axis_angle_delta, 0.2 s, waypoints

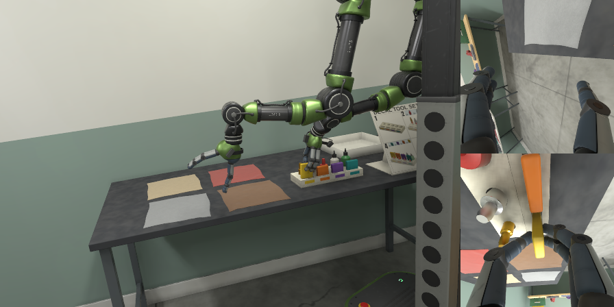R 345 224 878, 10 31 -95, -94 33 1, 10, tips 0 -12 144, 12 15 146, -12 14 146. L 337 696 970, 34 62 -70, -33 -62 -71, 126, tips 0 75 145, 12 -74 147, -12 -74 147. Base. Camera -679 1208 1331, 83 -50 -25, -54 -83 -12

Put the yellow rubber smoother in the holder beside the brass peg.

right position: -0.1 -0.1 -0.3; rotation: -0.68 0.32 0.66 0.8; gripper: 0.0; thumb: 0.0 1.5 -0.7; index: 0.0 -1.4 -0.6; middle: 0.0 -1.3 -0.5
left position: 0.0 0.0 0.0
